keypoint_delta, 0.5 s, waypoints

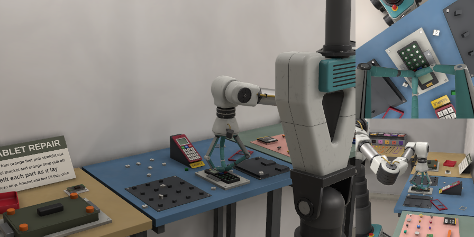R 148 608 1522, 0 100 0, -90 0 44, 1, tips 0 -6 168, 7 4 167, -6 4 168. Base. Camera 608, 0 26 97, 100 1 0

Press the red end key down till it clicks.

R501522500504500497496500501t500516489i481489487m519489487 B500500500
